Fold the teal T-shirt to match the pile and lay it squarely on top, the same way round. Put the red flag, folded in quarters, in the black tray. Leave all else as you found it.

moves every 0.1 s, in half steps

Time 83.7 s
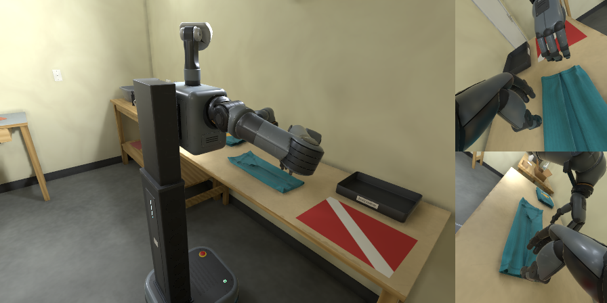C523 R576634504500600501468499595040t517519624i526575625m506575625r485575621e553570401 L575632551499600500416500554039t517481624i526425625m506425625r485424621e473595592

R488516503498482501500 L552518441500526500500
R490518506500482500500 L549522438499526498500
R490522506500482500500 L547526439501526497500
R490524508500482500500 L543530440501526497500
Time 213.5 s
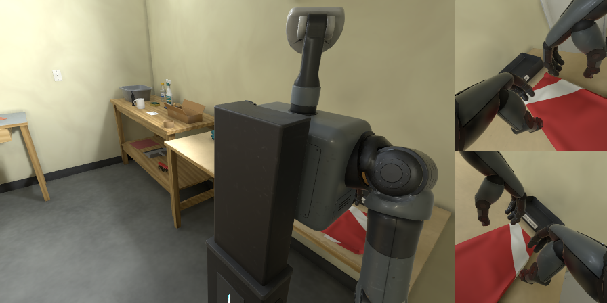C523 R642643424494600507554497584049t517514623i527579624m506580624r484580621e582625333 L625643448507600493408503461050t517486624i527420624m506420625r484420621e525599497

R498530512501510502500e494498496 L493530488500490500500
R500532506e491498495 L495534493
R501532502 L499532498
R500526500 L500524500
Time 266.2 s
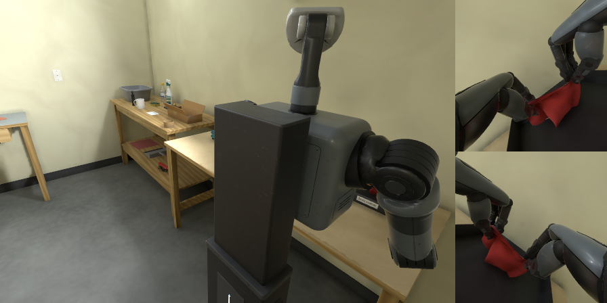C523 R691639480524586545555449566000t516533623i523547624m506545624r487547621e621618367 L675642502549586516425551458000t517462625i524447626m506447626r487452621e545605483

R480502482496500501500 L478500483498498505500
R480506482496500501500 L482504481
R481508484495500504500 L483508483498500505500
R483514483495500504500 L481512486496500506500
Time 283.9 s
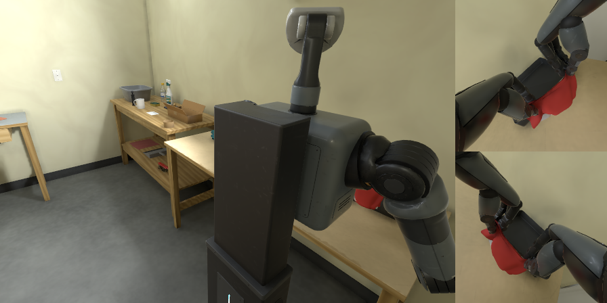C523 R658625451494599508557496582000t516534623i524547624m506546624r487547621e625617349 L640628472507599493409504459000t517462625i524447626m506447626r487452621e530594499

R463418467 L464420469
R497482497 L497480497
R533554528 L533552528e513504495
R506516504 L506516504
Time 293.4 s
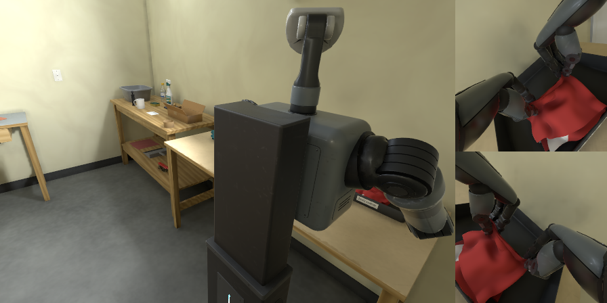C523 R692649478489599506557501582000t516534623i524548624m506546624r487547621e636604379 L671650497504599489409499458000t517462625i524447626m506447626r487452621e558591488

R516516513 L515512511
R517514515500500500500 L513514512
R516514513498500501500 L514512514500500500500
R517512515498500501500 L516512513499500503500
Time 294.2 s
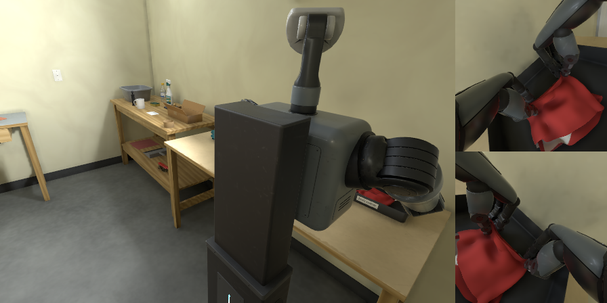C523 R699655483488599504557503582000t516534623i524548624m506546624r487547621e637595392 L678656502502599488409497458000t517462625i524447626m506447626r487452621e569586479

R505504507 L504502505
L503500503
hold
hold
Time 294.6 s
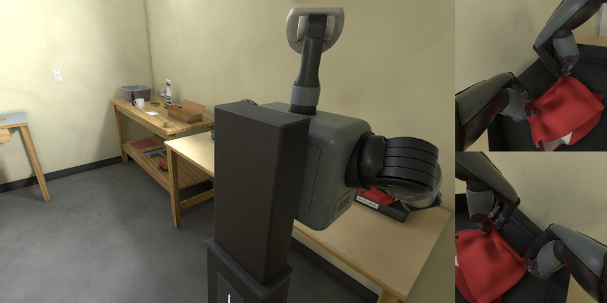C523 R700656485488599504557503582000t516534623i524548624m506546624r487547621e637593394 L679656503502599488409497458000t517462625i524447626m506447626r487452621e571586477

hold
hold
hold
hold
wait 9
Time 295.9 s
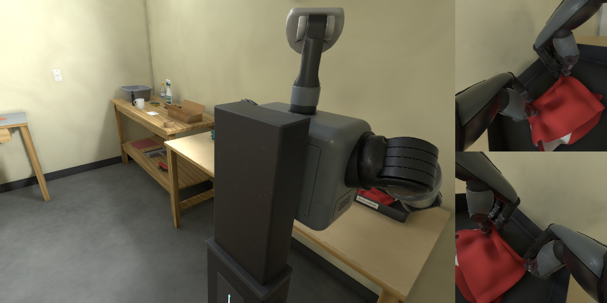C523 R700656485488599504557503582000t516534623i524548624m506546624r487547621e637593394 L679656503502599488409497458000t517462625i524447626m506447626r487452621e571586477

hold
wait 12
Rt505531486i498481490m500492495r500501500 Lt505462481i498524489
Rt503521492i499493496m500501498r499508501 Lt503475489i499512495m500505496r499493501
Rt501501499i501511501m500514501r498518501 Lt501500497i501494499m500490498r499484501
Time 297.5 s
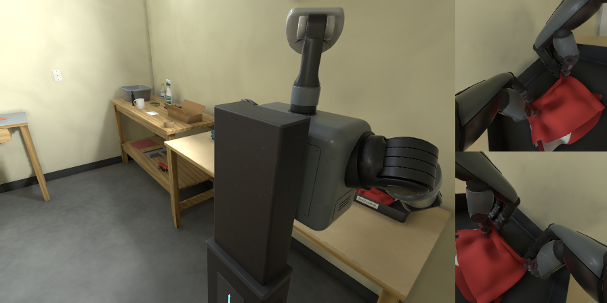C523 R700656485488599504557503582000t516534623i524548624m506546624r487548621e637593394 L679656503502599488409497458000t517462625i524447626m506447626r487452621e571586477

Rt501488501i502523501m500524501r498520500 Lt500516499i502483500m500484499r498481500
Rt500483501i502523500m500521500 Lt500520500i502480499m500486499r498480500
Rt500485502m500514500r499509499 Lt500518501m500487500r499489499
Rt500494501i501506500m500506500r499506500 Lt500507500i501494499m500494500r499494499
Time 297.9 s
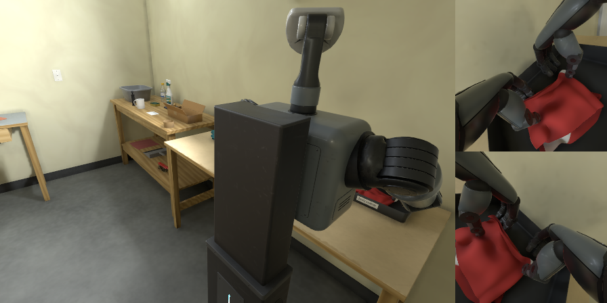C523 R700656485488599504557503582029t517524623i526570625m506569624r486568621e637593394 L679656503502599488409497458029t517476624i526430625m506432624r485430622e571586477

Ri500501500 Lt500501500
Rr500502500
hold
hold
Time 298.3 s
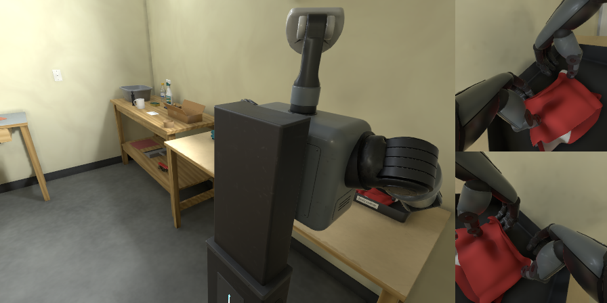C523 R700656485488599504557503582036t517520624i526573625m506572624r485573621e637593394 L679656503502599488409497458036t517480624i526427624m506427625r485427621e571586477

hold
hold
R502498499 L502498499
R503498501 L503498501
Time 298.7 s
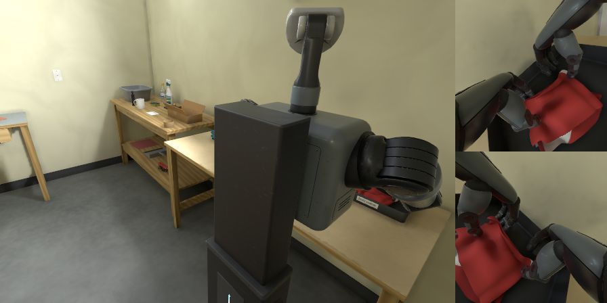C523 R700656485488599504557503582036t517520624i526573625m506572624r485573621e637593394 L679656503502599488409497458036t517479624i526427624m506427625r485427621e571585477

R503496503 L505496502
R504494505 L506496504
R504494505 L507494506
R504494505 L506494509
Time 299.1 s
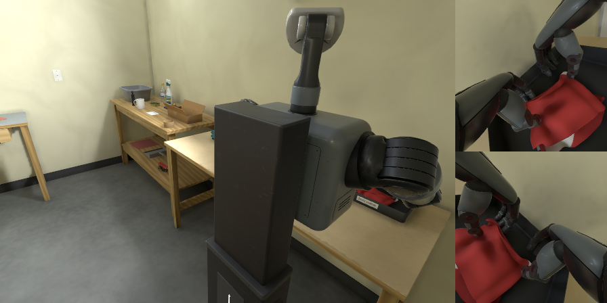C523 R701655485488599504557503582036t517520624i526573625m506572624r485573621e637591395 L680655504502599488409497458036t517479624i526427624m506427625r485427621e574584475

R504494505 L507494506
R506494504 L510492503
R504494505 L512488493500502500500e523468489
R503496503 L505494496e511464513
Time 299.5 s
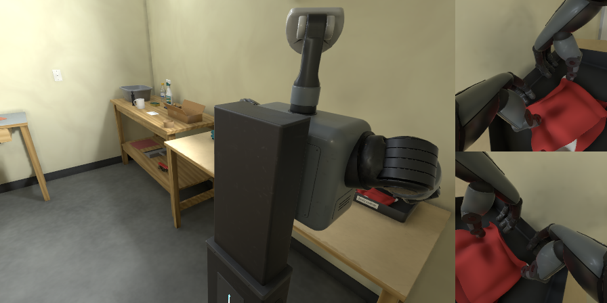C523 R702654486488599504557503582036t517520624i526573625m506572624r485573621e637589398 L683653504503599487409497459036t517479624i526427624m506427625r485427621e578579471

L492504512501498502500e504472516
R501498502 Le501488508
hold
L500498500
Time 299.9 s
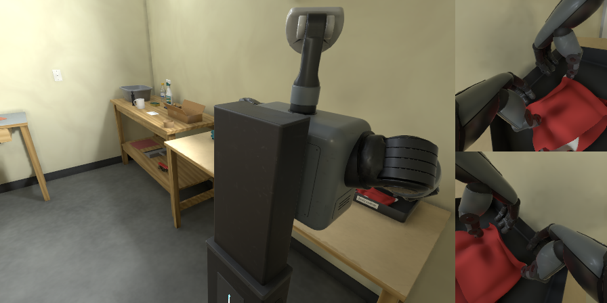C523 R702653487488599504557503582036t517520624i526573625m506572624r485573621e637588399 L682654506502599488409497458036t517479624i526427624m506427625r485427621e579575473

hold
hold
hold
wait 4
R501500497 L501500497
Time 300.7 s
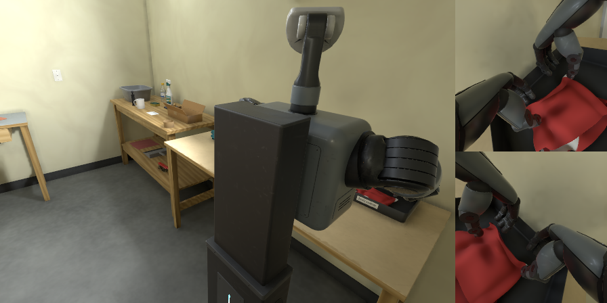C523 R702653487488599504557503582036t517520624i526573625m506572624r485573621e637588399 L682654506502599488409497458036t517479624i526427624m506427625r485427621e579575473

hold
hold
R498498501 L498500501
hold
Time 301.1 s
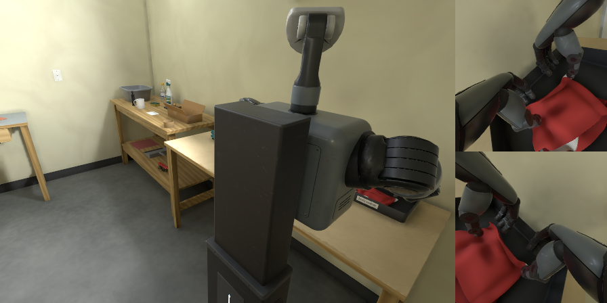C523 R702653486488599504557503582036t517520624i526573625m506572624r485573621e637588398 L682654505502599488409496458036t517479624i526427624m506427625r485427621e579575473

hold
hold
R500500500
hold
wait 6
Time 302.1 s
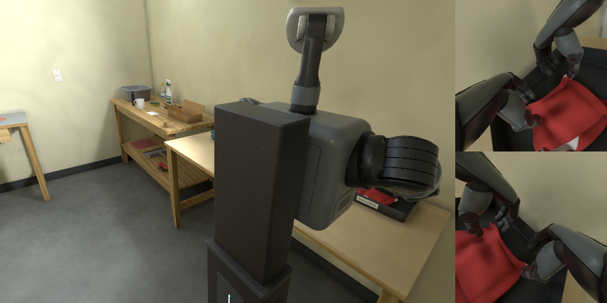C523 R702653487488599504557503582036t517520624i526573625m506572624r485573621e637588398 L682654506502599488409497458036t517479624i526427624m506427625r485427621e579575473

hold
hold
hold
hold
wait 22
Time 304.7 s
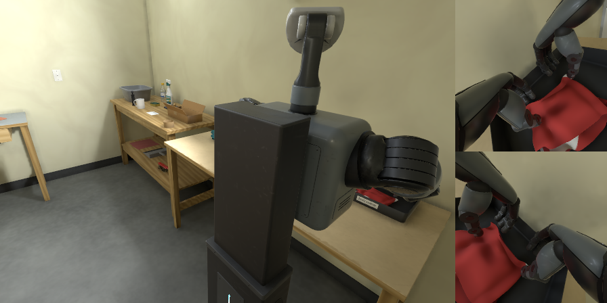C523 R702653487488599504557503582036t517520624i526573625m506572624r485573621e637588398 L682654506502599488409497458036t517479624i526427624m506427625r485427621e579575473

hold
hold
hold
hold
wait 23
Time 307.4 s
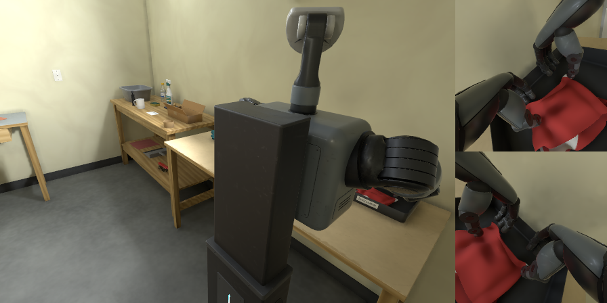C523 R702653487488599504557503582036t517520624i526573625m506572624r485573621e637588398 L682654506502599488409497458036t517479624i526427624m506427625r485427621e579575473

R497490499t500497500i500503500m500503500r500503500 L501484502t500503500i500497500m500497500r500497500
R495480498502502499500 L494468502501500497500
R492472497504502499500m500503500r500503500 L485454500502498495500
R485470495504500499500 L474450500502498495500e454442579
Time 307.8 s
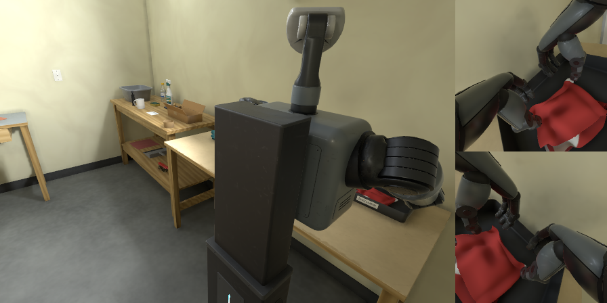C523 R701650486489599506558502582041t517518624i526575625m506575624r485575621e638591394 L681648506504599489410499457041t517482624i526424624m506424625r485424621e573569485

R483474496503502497500 L465450503502498495500
R480484497503506497500 L458460508502498495500
R476494499503506497500 L451468511504498494500
R474498500503506497500 L446472515504496494500
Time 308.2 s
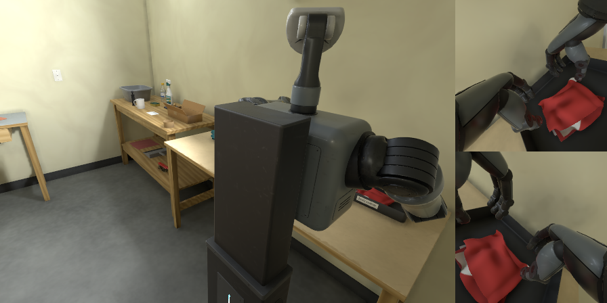C523 R696646486492599509561498579042t517518624i526576625m506576625r485576621e637598388 L670638508509599493411505455041t517482624i526424624m506424625r485424621e561559498

R475500501503508497500 L444474516504496494500
R473500502503508497500 L446474515504498494500
R472502500503508497500 L446474515504498494500
R474502500503508497500e492518484 L446474515504496494500
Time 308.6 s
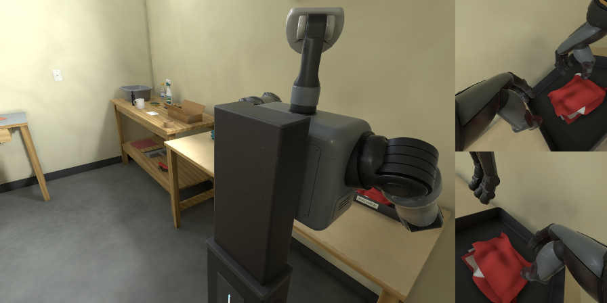C523 R691646486496599511566494575042t517518624i526576625m506576625r485576621e634603384 L658632512514599497412511453041t517482624i526424624m506424625r485424621e546556507

R475502501503510497500 L446476515506496493500
R474504504501512497500 L446480515507498495500
R471508509501514497500 L445482518505498496500
R471510514503516497500 L442482521505496496500e443484514
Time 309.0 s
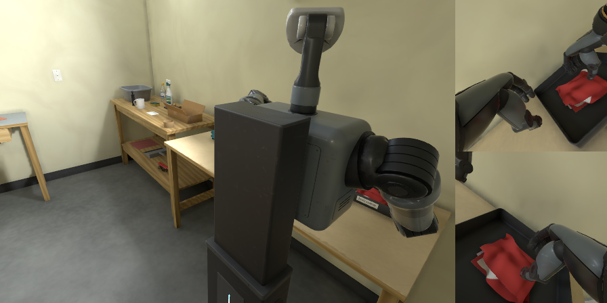C523 R685647488499599513573491568042t517518624i526576625m506576625r485576621e631607383 L646627516518598502414517452041t517482624i526424624m506424625r485424621e532555511

R473512513503516497500e486508503 L441484519505496496500
R474516510501516497500e496500500 L444484516505496496500
R483524505499512498500e504496499 L451486513505498496500
R491528504500506500500e507496497 L459492510505500496500
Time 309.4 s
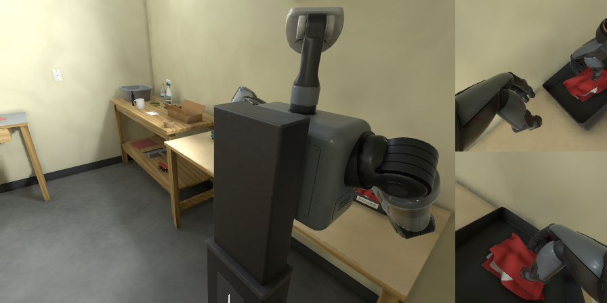C523 R680652490503599513579490560042t517518624i526576625m506576625r485576621e629608383 L634624520522597507416523450041t517482624i526424624m506424625r485424621e520552513

R498524501e504498499 L470494505503500497500
R500518500500502500500e500500500 L480498504
R498510501 L490498502
R500502500 L497500499500500500500
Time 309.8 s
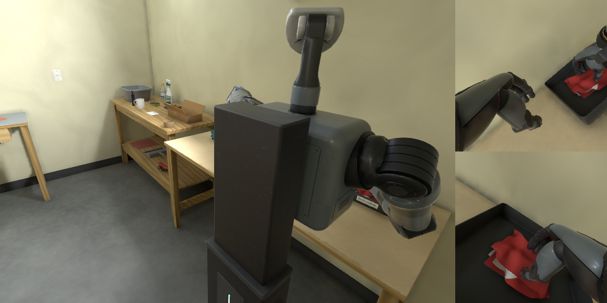C523 R680655490503599514580490559042t517518624i526576625m506576625r485576621e629608383 L631623520523597508416524451041t517482624i526424624m506424625r485424621e514551513

R498500501 L498500501
hold
hold
hold
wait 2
